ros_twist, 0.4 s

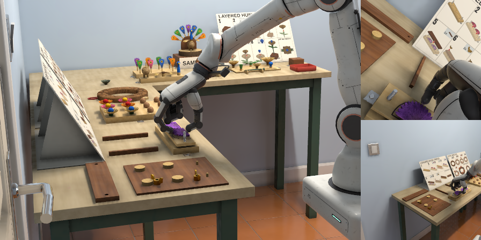R 486 -347 35, 2 -1 -100, 100 -2 2, 22, tips 24 36 155, 24 96 156, 9 64 89, -14 60 79, -31 60 72. Base. Camera 905 1393 562, -23 -94 -26, -97 24 -3

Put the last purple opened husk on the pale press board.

twist: {linear: {x: -0.001, y: -0.001, z: -0.013}, angular: {x: 0.00, y: 0.00, z: 0.00}}
gripper: {position: 0.024}
thumb: {thumb_x: -0.003, thumb_y: -0.016, thumb_z: 0.005}
index: {index_x: -0.002, index_y: 0.015, index_z: 0.005}
middle: {middle_x: 0.000, middle_y: 0.000, middle_z: 0.000}
ring: {ring_x: 0.001, ring_y: -0.002, ring_z: 0.000}
little: {little_x: 0.000, little_y: 0.000, little_z: 0.000}
cmd_vel: {linear: {x: 0.000, y: 0.000}, angular: {z: 0.000}}
